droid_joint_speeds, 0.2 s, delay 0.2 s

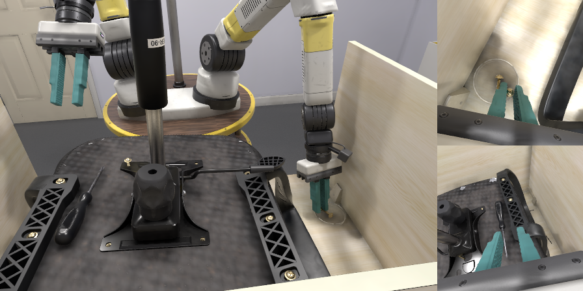R joints 7 -14 11 132 -35 25 34, 522 -201 410, 65 -12 -75, -12 -99 6, 28. L joints 20 38 -11 125 -43 -6 28, 519 368 33, 30 7 -95, 23 -97 0, 14. Camera 1071 21 645, -82 10 -56, 13 99 -2

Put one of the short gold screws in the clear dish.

[0.00, 0.00, 0.00, 0.00, 0.00, 0.00, 0.00, 0.75, 0.00, 0.00, 0.00, 0.00, 0.00, 0.00, 0.00, 1.00]
